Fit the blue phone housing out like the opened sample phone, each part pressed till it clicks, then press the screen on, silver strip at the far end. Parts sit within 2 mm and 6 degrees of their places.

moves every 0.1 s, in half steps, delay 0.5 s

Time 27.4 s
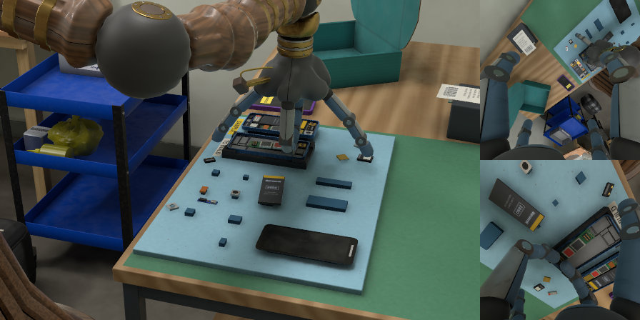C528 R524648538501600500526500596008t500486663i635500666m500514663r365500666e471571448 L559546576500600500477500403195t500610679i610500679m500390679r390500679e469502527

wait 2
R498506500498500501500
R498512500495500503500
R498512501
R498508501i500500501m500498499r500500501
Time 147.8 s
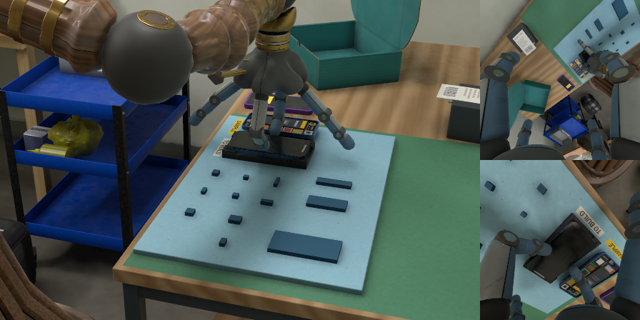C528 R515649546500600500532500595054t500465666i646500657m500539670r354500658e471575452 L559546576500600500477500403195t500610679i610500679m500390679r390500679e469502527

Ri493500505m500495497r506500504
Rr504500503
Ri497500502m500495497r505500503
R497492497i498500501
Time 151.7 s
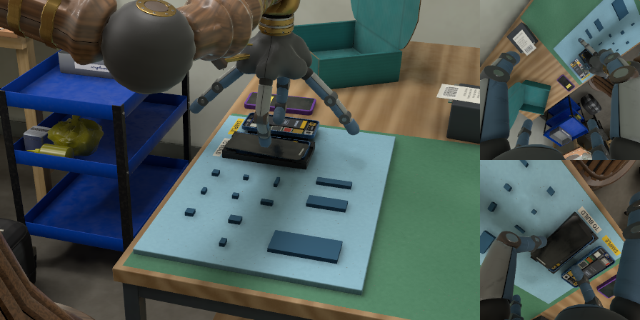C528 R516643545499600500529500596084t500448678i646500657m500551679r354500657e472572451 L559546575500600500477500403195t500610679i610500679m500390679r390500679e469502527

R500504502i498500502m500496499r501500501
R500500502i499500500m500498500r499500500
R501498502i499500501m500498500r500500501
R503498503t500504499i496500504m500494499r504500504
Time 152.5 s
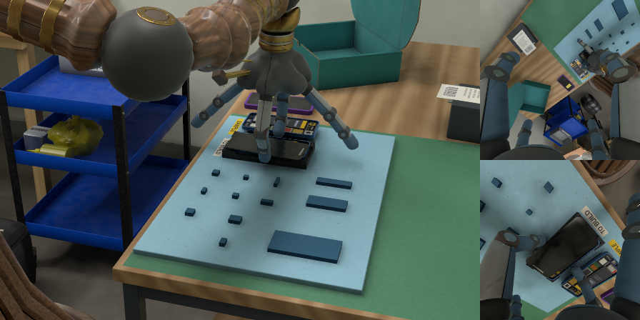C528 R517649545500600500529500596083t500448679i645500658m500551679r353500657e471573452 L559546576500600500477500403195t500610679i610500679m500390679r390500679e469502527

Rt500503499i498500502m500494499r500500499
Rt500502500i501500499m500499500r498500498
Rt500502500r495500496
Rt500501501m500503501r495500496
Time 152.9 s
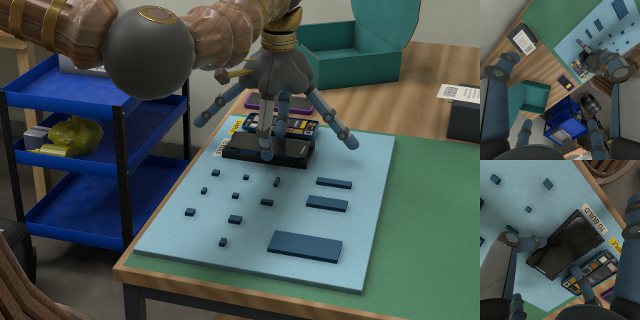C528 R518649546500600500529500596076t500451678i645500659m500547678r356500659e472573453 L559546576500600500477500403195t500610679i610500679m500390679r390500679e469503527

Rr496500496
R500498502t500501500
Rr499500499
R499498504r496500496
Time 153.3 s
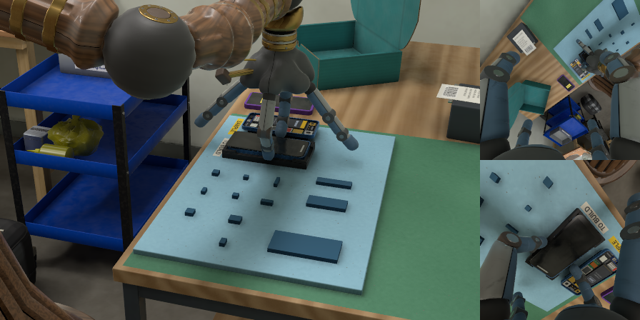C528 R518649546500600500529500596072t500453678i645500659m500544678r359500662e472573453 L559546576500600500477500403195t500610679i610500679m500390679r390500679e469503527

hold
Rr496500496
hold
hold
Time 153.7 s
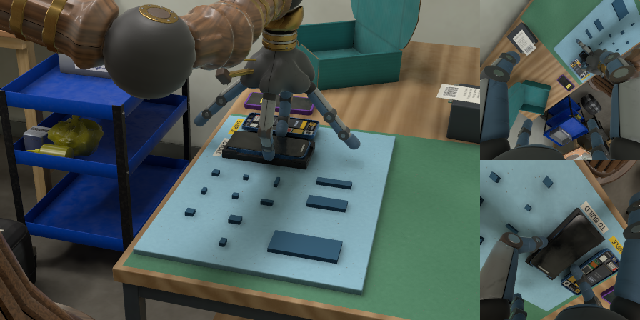C528 R518649546500600500529500596073t500454679i646500657m500546679r357500661e472573453 L559546576500600500477500403195t500610679i610500679m500390679r390500679e469503527

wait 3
Rt500501500
hold
R500500500
R505500497
R505498495
R503498495t500501499
R499498496
hold
Rt500499500
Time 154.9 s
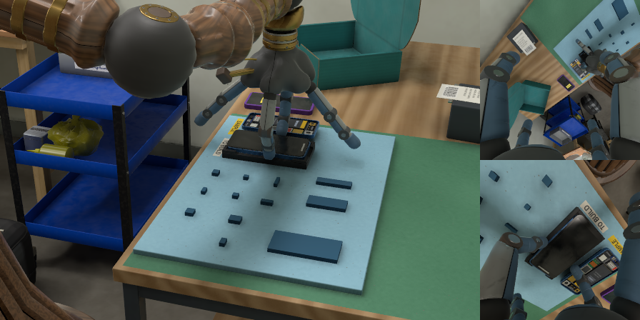C528 R519649546500600500529500596073t500454679i646500657m500546679r356500660e472573454 L559546576500600500477500403195t500610679i610500679m500390679r390500679e469502527

hold
hold
hold
hold
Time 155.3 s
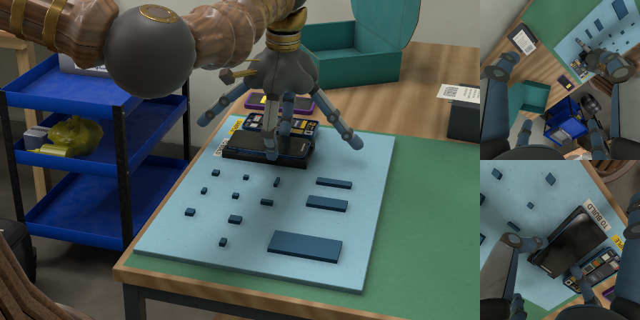C528 R520649545500600500529500596072t500455678i646500657m500546679r356500660e472573453 L559546576500600500477500403195t500610679i610500679m500390679r390500679e469503527

hold
R499498498
hold
R497498497
hold
hold
R498500500
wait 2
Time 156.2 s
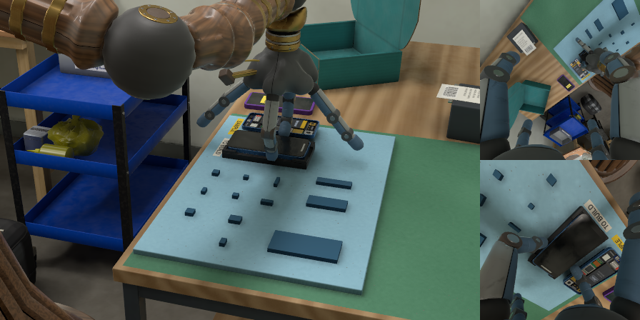C528 R520648545500600500529500596073t500454678i646500657m500546679r356500660e472573452 L559546576500600500477500403195t500610679i610500679m500390679r390500679e469502527

hold
R498494501
R497488503
R497480503
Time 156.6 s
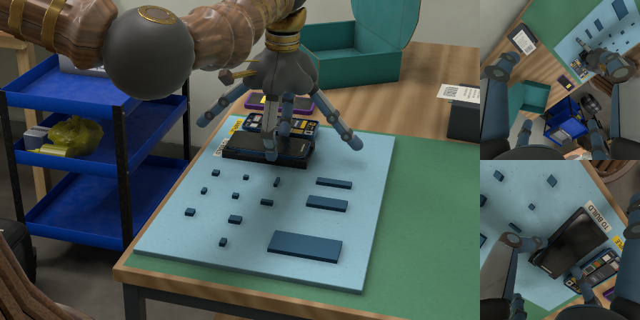C528 R519649545500600500529500596073t500454678i646500657m500546679r356500660e472573452 L559546576500600500477500403195t500610679i610500679m500390679r390500679e469502527

R492476500
R474482498
R453490497e494500482
R431494496e490506475
R417496495e487510470
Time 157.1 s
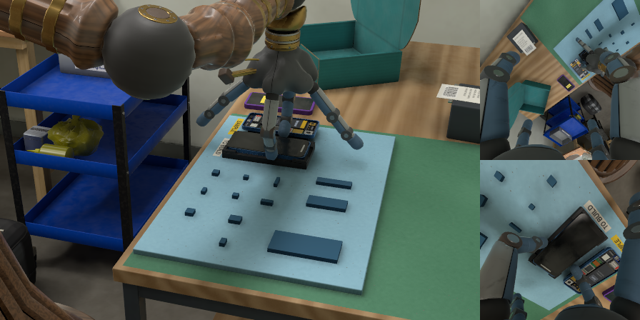C528 R519647545500600500529500596073t500454678i646500657m500546679r356500660e472572453 L559546576500600500477500403195t500610679i610500679m500390679r390500679e469503527

R415500496e486514472
R422500498
R443502499
R463506499
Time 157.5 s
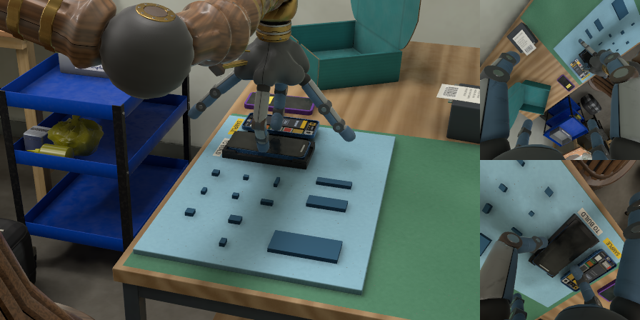C528 R512644545500600500529500596073t500454678i646500657m500546679r356500660e470572448 L559546576500600500477500403195t500610679i610500679m500390679r390500679e469502527

R479512501
R492516500
R498514500
R500512500
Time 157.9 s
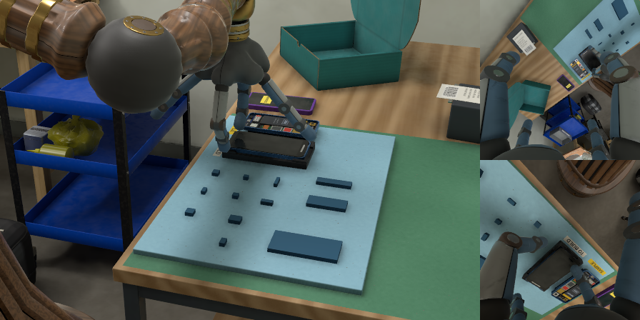C528 R495644544501600500529500596073t500454678i646500657m500546679r357500660e468575443 L559546575500600500477500403195t500610679i610500679m500390679r390500679e469503527

R500506500
R502502500
R504498501
R504498501
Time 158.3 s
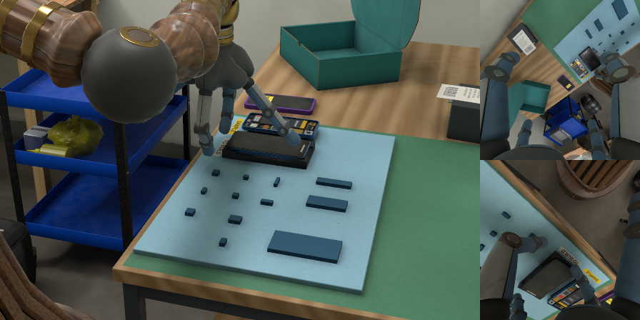C528 R491647544500600500529500596073t500454678i646500657m500546679r357500660e467577443 L559546575500600500477500403195t500610679i610500679m500390679r390500679e469503527

R502498499
hold
R500498500
hold
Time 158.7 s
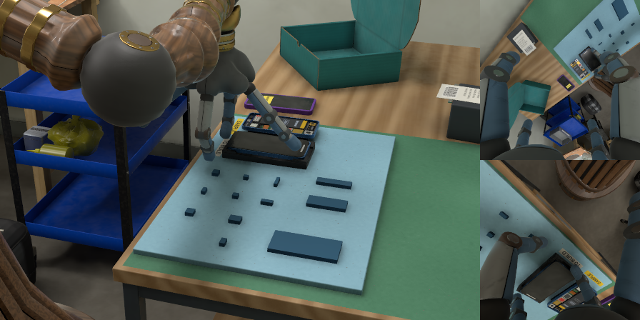C528 R492648544500600500529500596073t500454678i646500657m500546679r357500660e467578443 L559546575500600500477500403195t500610679i610500679m500390679r390500679e469503527

hold
hold
hold
R496496501
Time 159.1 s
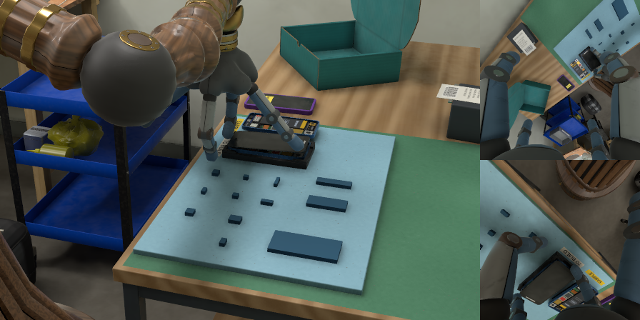C528 R493648543500600500529500596073t500454678i646500657m500546679r357500660e467578443 L559546575500600500477500403195t500610679i610500679m500390679r390500679e469503527

R493492503
R496484501
R500478500t500504496m500497497r498500498
R514482493t500504499i499500501m500496499e503484495
R534490487t500512495i495500504m500484495r501500500e503484495
R551496483t500502499i500500501m500497499r497500497e501488494
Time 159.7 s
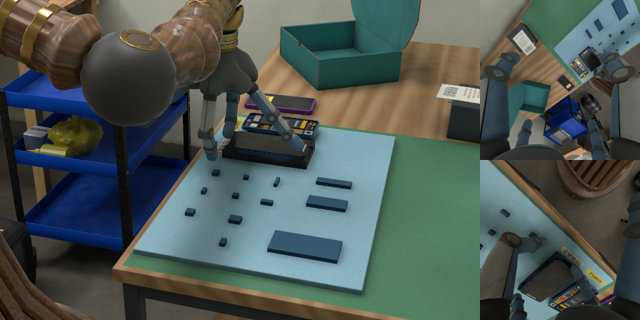C528 R493648544500600500529500596073t500454678i646500657m500546679r357500660e467577443 L559546575500600500477500403195t500610679i610500679m500390679r390500679e469503527

R560500479t500507496i496500503m500489495r499500499
R561502477500500498500t500495500i503500498m500506499r494500494
R554504480t500501499i501500500m500499499r495500496
R536506486t500495501i503500498m500508501r497500497
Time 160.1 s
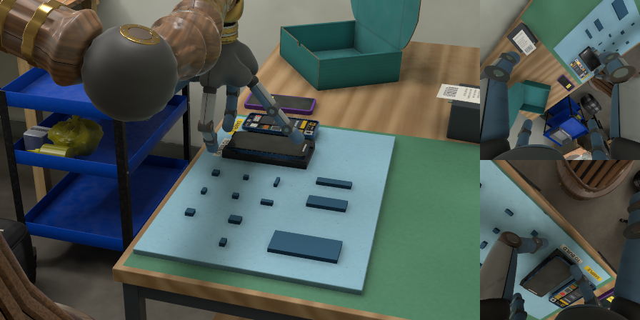C528 R495644543500600500529500596066t500457676i646500658m500543677r358500661e468574442 L559546576500600500477500403195t500610679i610500679m500390679r390500679e469503527

R520508494r497500497
R506510499r495500496
R500512502t500495505m500505505r495500496
R498516501t500495505m500505505r492500493
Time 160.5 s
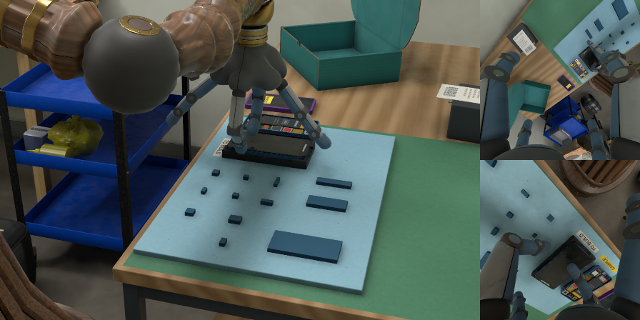C528 R507644539499600500529500596052t500463673i643500660m500535674r360500663e468573442 L559546575500600500477500403195t500610679i610500679m500390679r390500679e469503527

R497522503t500497504m500503504r496500496e501506506
R498532501t500497501m500508504
R498536500m500511505
R496534499m500514507
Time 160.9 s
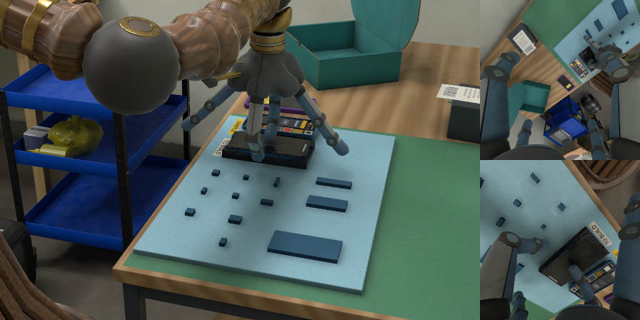C528 R513646537500600500529500596064t500458674i645500658m500542675r360500663e468574442 L559546575500600500477500403195t500610679i610500679m500390679r390500679e469502527

R497532497m500517509
Rm499520511
Rm499523512
Rm498525512
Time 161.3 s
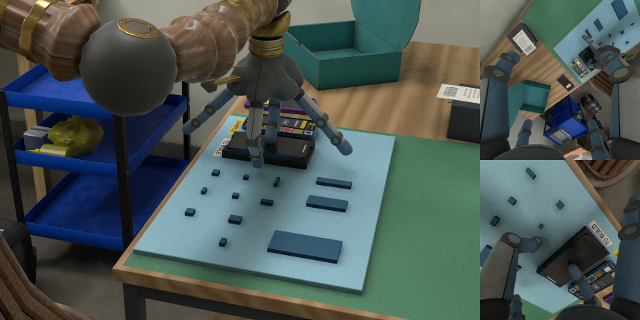C528 R513648538501600503529497596065t500453679i645500658m500538673r354500658e467575442 L558546576500600500477500403195t500610679i610500679m500390679r390500679e469503527

R495530497m498528512
Rm498529512
Rm498530512
R496530499m498530511
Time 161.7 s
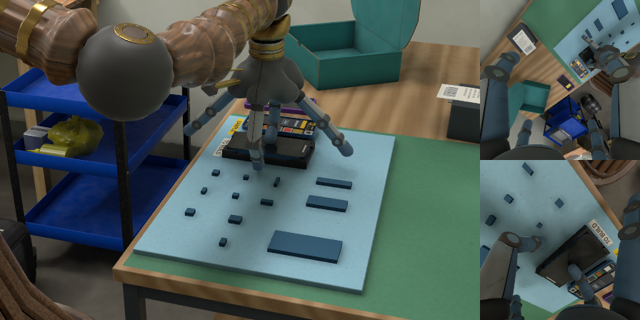C528 R513649538502600504529495596066t500452679i645500658m501537672r354500657e467575441 L558546575500600500477500403195t500610679i610500679m500390679r390500679e470503528

R496520499m497531510
R496506501m497531509
R497492503m497531508
R495480503t500499500m497529505
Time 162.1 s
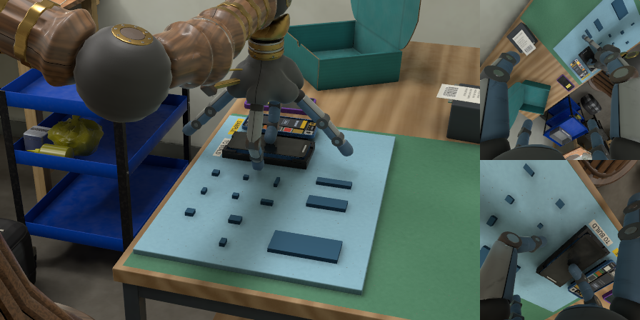C528 R513648538502600505529495596067t500452679i645500658m501539674r354500657e466575441 L558546575500600500477500403195t500610679i610500679m500390679r390500679e470503528

R491464496t500493500m498524500
R487446487t500489500m501504497e507468496
R482434471t500490500m502491496e500460475
R476428461m502485496e494462466
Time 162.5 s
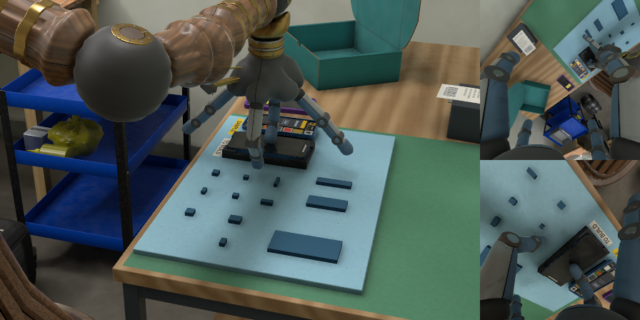C528 R513647537501600504529496596078t500452679i645500658m500550680r354500657e467574441 L559546575500600500477500403195t500610679i610500679m500390679r390500679e470503528

R479440460
R482460465m501494499
R486480474
R490494483
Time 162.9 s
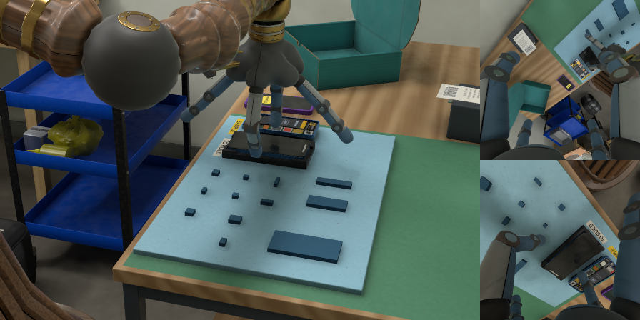C528 R512638535501600501529499596111t500444679i645500659m498574682r354500657e468568438 L559546576500600500477500403195t500610679i610500679m500390679r390500679e469502527

R494500492
R495500497
hold
hold
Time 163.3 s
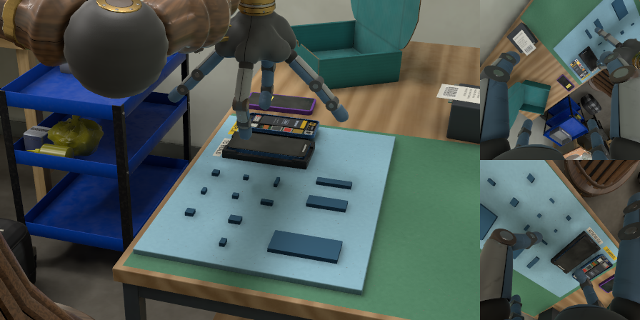C528 R507626526501600501529499596101t500440679i645500659m500561679r354500657e465564431 L559546575500600500477500403195t500610679i610500679m500390679r390500679e469503528

hold
hold
hold
hold
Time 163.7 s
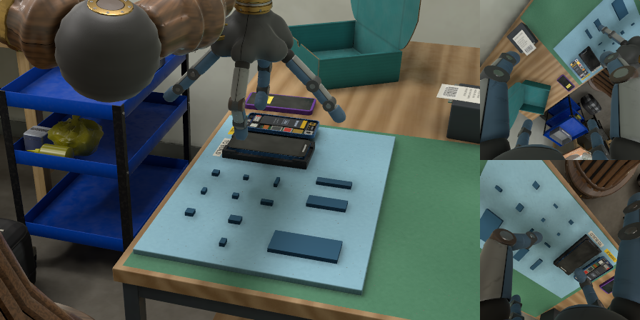C528 R506626524500600500529500596100t500440679i645500659m500560679r354500657e464564429 L559546575500600500477500403195t500610679i610500679m500390679r390500679e469503527

hold
hold
hold
hold
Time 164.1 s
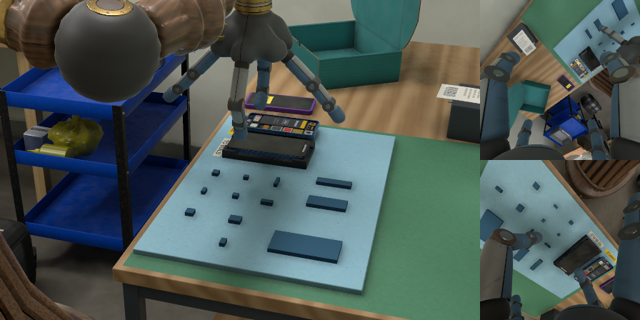C528 R506626524500600500529500596100t500440679i645500659m500560679r354500657e464564429 L559546575500600500477500403195t500610679i610500679m500390679r390500679e469503527

hold
hold
hold
hold
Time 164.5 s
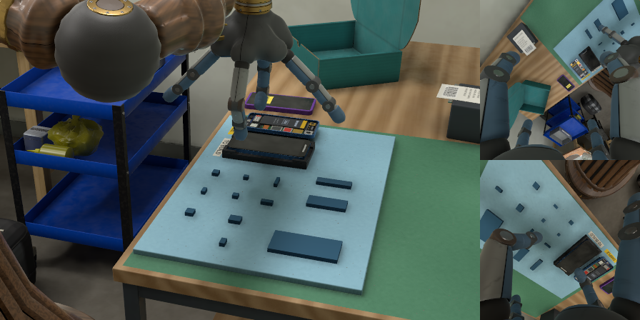C528 R506626524500600500529500596100t500440679i645500659m500560679r354500657e464564429 L559546575500600500477500403195t500610679i610500679m500390679r390500679e469503527

done
